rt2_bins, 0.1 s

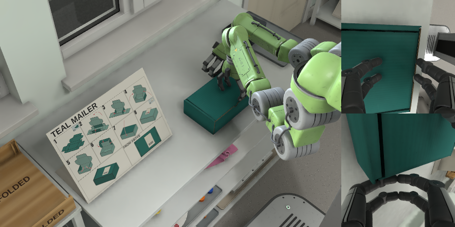R 644 -61 52, 9 64 -76, -9 77 63, 0, tips 19 -8 130, 18 6 130, -18 7 130, -18 -7 130. L 484 -33 97, -12 0 -99, -99 -1 12, 67, tips 19 43 146, 18 -39 145, -18 -42 145, -18 43 146. Base. Camera -213 980 1370, 47 -45 -76, -69 -72 0

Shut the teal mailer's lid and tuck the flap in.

0 128 128 128 128 128 128 255 128 128 128 128 128 128 128 128 128 128 128 128 131 128 133 129 123 128 102 128 128 128 128 127 128 128 128 128 128 128 128 128 128 128
